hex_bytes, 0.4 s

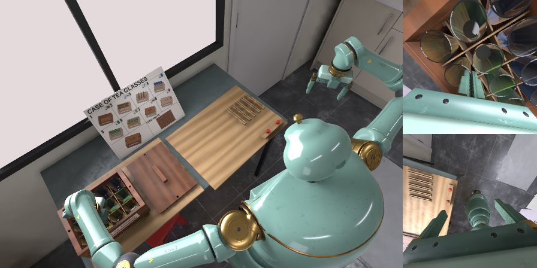R 463 749 638, -1 100 1, 95 1 -32, 110. L -440 972 194, 0 100 -7, 9 7 99, 5. Base. Camera 1066, -4 85 52, 100 5 0

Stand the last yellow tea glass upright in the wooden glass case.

8008008008008008000008088087FD802810801D62800800800
